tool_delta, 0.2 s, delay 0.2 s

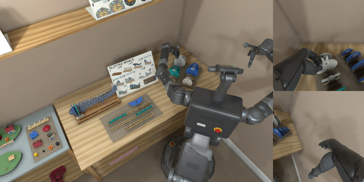R 725 904 947, 0 100 0, 37 0 93, 96, tips 15 -12 123, 21 106 124, 4 106 125, -13 107 122, -28 104 102. L 344 1249 1383, 36 92 -19, -46 0 -89, 1, tips 15 -39 125, 23 -56 126, 6 -55 126, -10 -40 62, -21 -40 56. Base. Camera 1360, -4 79 62, 100 4 0

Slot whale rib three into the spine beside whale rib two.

R500500500t500500500 L531508417501500498499t502484494i499507497m500508496r500500496l500500497 B500500500
